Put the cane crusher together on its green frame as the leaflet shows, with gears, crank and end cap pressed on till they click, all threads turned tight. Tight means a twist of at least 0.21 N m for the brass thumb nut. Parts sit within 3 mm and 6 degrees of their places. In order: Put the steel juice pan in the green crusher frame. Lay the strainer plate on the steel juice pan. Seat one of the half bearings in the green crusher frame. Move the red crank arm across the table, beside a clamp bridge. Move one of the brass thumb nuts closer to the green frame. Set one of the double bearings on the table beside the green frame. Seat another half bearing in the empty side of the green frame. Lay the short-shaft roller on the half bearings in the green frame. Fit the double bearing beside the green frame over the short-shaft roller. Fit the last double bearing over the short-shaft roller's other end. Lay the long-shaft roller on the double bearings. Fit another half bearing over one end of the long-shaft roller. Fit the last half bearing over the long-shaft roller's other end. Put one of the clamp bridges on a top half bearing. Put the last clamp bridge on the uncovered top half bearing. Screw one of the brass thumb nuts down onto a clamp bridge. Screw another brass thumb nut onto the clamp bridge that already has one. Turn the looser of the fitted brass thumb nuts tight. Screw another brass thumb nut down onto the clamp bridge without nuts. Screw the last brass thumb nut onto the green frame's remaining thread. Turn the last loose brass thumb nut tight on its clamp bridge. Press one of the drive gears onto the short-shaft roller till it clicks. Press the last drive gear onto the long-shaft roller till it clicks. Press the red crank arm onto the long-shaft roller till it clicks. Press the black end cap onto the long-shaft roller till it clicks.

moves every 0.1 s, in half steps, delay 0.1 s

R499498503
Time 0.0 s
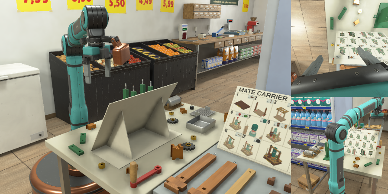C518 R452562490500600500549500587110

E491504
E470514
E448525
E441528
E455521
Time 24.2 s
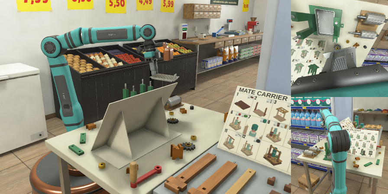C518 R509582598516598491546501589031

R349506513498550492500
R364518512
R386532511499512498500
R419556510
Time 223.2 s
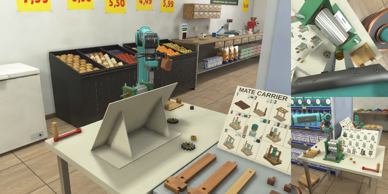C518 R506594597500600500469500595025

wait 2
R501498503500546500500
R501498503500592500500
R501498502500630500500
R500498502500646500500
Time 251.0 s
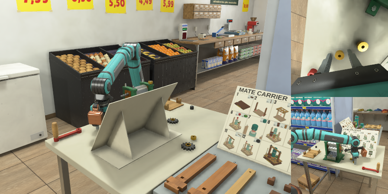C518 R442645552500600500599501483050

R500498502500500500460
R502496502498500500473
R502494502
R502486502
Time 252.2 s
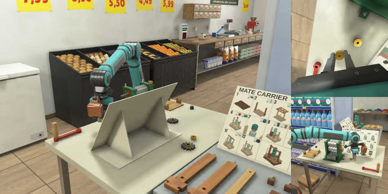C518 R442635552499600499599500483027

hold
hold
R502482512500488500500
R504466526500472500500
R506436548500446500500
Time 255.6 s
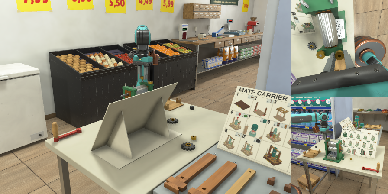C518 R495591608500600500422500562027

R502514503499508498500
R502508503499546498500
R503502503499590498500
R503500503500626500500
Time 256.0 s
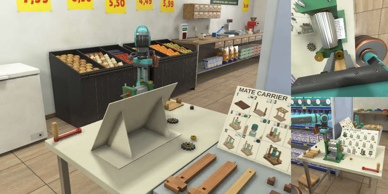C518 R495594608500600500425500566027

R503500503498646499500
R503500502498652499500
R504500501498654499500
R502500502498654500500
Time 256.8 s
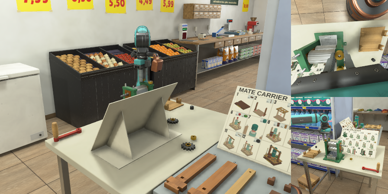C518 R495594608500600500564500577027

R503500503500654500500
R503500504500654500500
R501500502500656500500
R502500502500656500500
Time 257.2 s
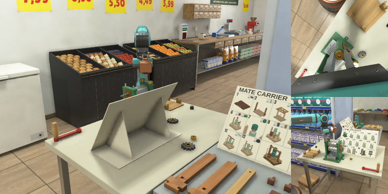C518 R494594608500600500600500506027

R502500502500656500500
R503500503500656500500
R504500502500656500500
R503500503500654500500
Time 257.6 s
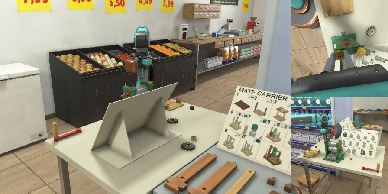C518 R494594608500600500571500430027

R503500502500654500500
R503500503500654500500
R504500503500656500500
R504500502500656500500
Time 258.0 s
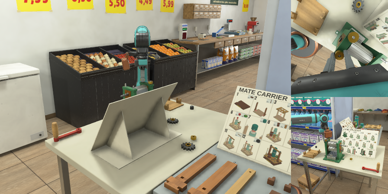C518 R494595608500600500497500400027

R503500503500656500500
R504500503500652500500
R504500502499630498500
R503500503498600499500
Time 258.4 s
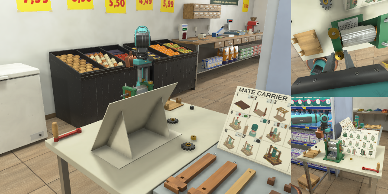C518 R494595608500600500424500435027

R503500502500564500500
R504500502500536500500
hold
hold
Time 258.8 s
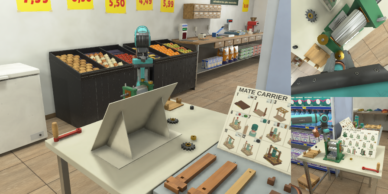C518 R494595608500600500404500474027

hold
hold
R503500503500500500510
R503500503500500500509
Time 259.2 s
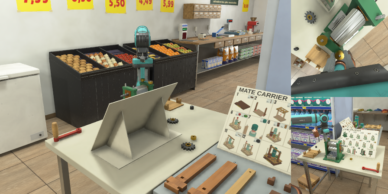C518 R494595608500600500403500476027

R501498502500498500500
R500494502498466500500
R500494502500422500500
R499494502500382500500
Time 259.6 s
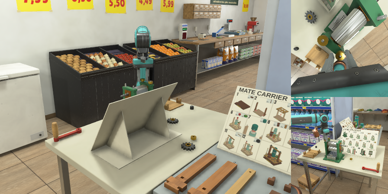C518 R495595608500600500404500473036

R501496503500360500500
R501496503500354500500
R500496503500352500500
R501496502500352500500
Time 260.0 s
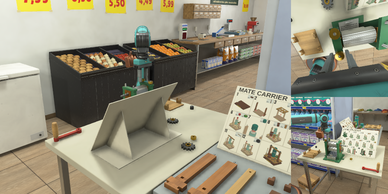C518 R495595608500600500441500419036

R501498502498350501500
R500498502498350500500
R500498504498350500500
R501498504500352500500
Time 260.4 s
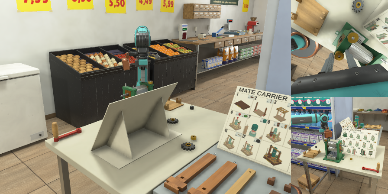C518 R495595608500600500517500401036

R501498503500352500500
R501498503500352500500
R500496503500352500500
R499496503498352501500
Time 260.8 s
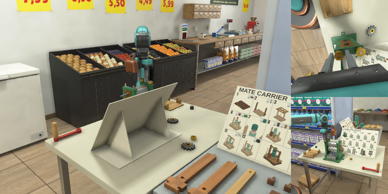C518 R495595608500600500582500443036

R501496502498350501500
R500498502500350500500
R502498502500350500500
R502498502500352500500
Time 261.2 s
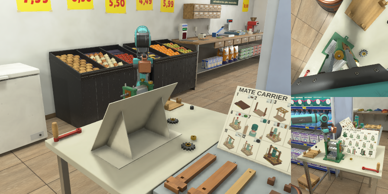C518 R495594608500600500598501520036

R501498503500352500500
R499496504500352500500
R500498503500350500500
R499498503500350500500
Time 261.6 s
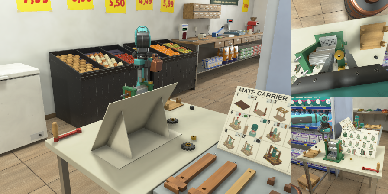C518 R495595608500600500554501584036

R501498502500352500500
R500498502502352500500
R502496502502352500500
R501496502502350500500
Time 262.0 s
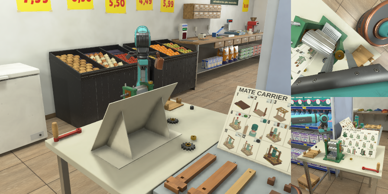C518 R495595608500600499487501599036

R501496503500350500500
R500498503500360500500
R500498503499386501500
R501498502498418501500
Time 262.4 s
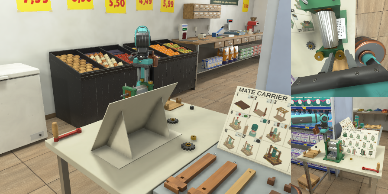C518 R495594608500600500414500551036

R501498502501450502500
R501498504500474500464
hold
hold
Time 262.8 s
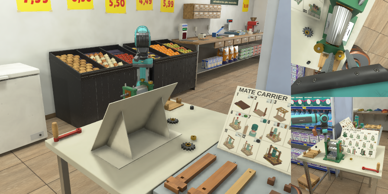C518 R495595608500600500401500517032

hold
hold
hold
R503498504500546500500
R503498504500590500500
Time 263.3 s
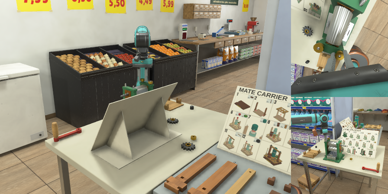C518 R494595608500600500401500515025

R503498504500628500500
R503498503500642500500
R504498503500648500500
R503498503500650500500
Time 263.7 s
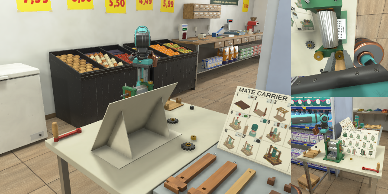C518 R494595608500600500423500564025

R503498503498652499500
R504498502498652499500
R503498503498652499500
R504498502498650500500
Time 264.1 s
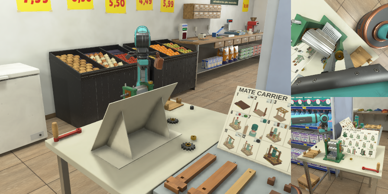C518 R494595608500600500492500600025

R504498502498650500500
R503498501499650498500
R504498502499652498500
R504498502499652498500
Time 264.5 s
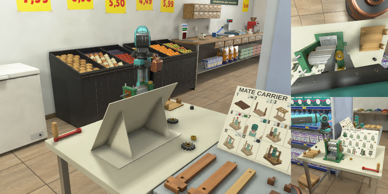C518 R494595608500600500566500575025

R503498502498652499500
R504498502498652499500
R504498501498650500500
R504498502500650500500
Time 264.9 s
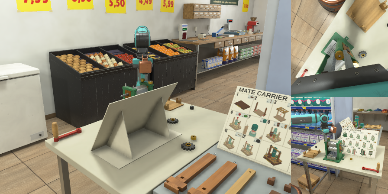C518 R494595608500600500600500505025

R502498502500650500500
R503498501498652501500
R503498501498652501500
R501498501500652500500
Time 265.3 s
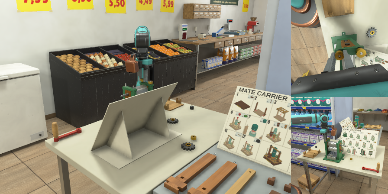C518 R495595608500600500573500432025

R503498502500652500500
R502498501500652500500
R502498502500650500500
R502498502500650500500
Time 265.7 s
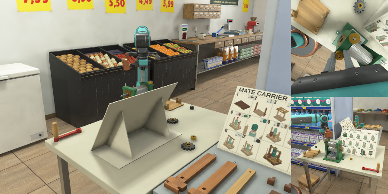C518 R495595608500600500501500400025

R502498502500650500500
R503498503500650500500
R502498503500638500500
R503498503500610500500
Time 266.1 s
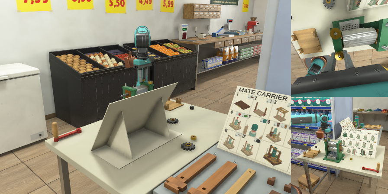C518 R495595608500600500429500429025

R503498502500576500500
R503498504500544500500
R503498503500524500511
hold
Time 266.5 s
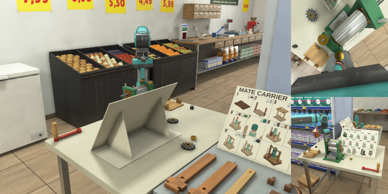C518 R494595608500600500404500472025

hold
R500496502
hold
hold
hold
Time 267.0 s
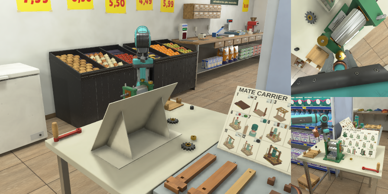C518 R495595608500600500403500477036

R501498502500454500500
R501498502500410500500
R501498502500372500500
R501498503500356500500
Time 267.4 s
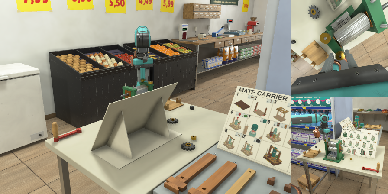C518 R495595608500600500412500453036

R501496503500352500500
R500496503499350501500
R499496503498350501500
R502498504498350501500
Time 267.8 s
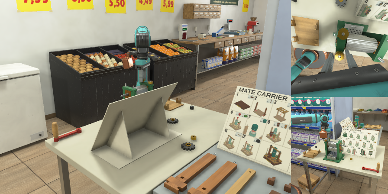C518 R495595608500600500462500407036

R501498504500350500500
R500498504500350500500
R500498502500350500500
R501498503500350500500
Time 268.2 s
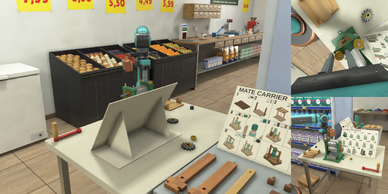C518 R495595608500600500550500413036

R500498503500350500500
R500498503500350500500
R499496503500350500500
R501496502499350498500
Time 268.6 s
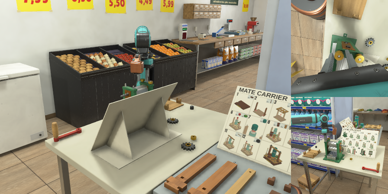C518 R495595608500600500597501476036

R500496502500348500500
R502498502500348500500
R501498502500350500500
R501498503500350500500
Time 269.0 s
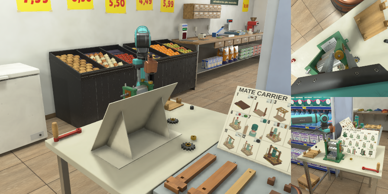C518 R495595608499600500584500554036

R500498503500350500500
R500498503500350500500
R499498503500350500500
R501496502500350500500
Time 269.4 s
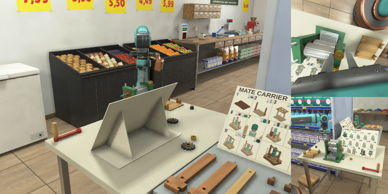C518 R495595608499600500519500598036

R500496502502350500500
R502496502502350500500
R501498503502368501500
R501498503500396500500
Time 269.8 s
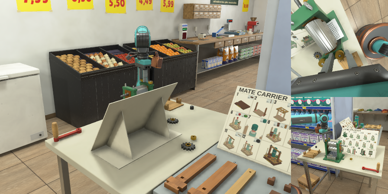C518 R495595608500600500442500581036

R500498503500432500500
R500498503500462500464
R501498502500482500500
hold
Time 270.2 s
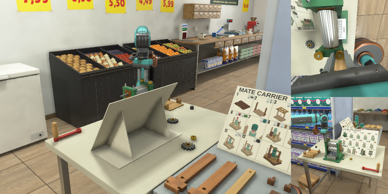C518 R495595608500600500416500554026

hold
hold
hold
R503498501500546500500
R503498501500590500500
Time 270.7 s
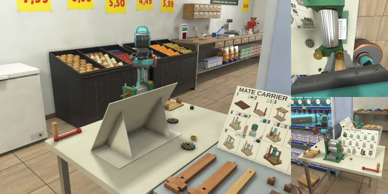C518 R495595608500600500415500552025

R503498501500628500500
R503498503500644500500
R503498503500650500500
R504498502498652499500
